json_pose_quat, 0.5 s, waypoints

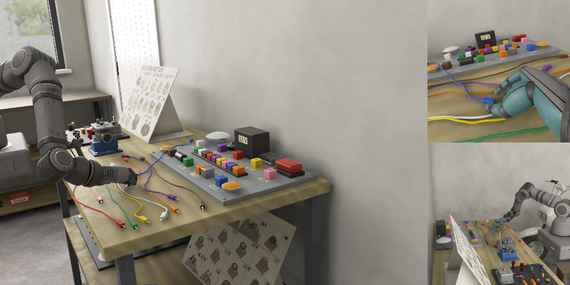R 387 -344 18, 42 69 -59, 85 -53 0, 12, tips 13 22 104, 12 57 105, 6 36 62. Base. Camera 141 -1334 378, 45 86 -26, 88 -48 -6
{"arm": {"position": [0.387, -0.344, 0.018], "rotation": [0.221, -0.780, -0.434, -0.393], "gripper": 0.012, "thumb": [0.013, 0.022, 0.104], "index": [0.012, 0.057, 0.105], "middle": [0.006, 0.036, 0.062]}, "base": [0.000, 0.000, 0.000]}

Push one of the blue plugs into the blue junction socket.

{"arm": {"position": [0.424, -0.320, 0.091], "rotation": [0.216, -0.785, -0.426, -0.396], "middle": [0.005, 0.037, 0.063]}}
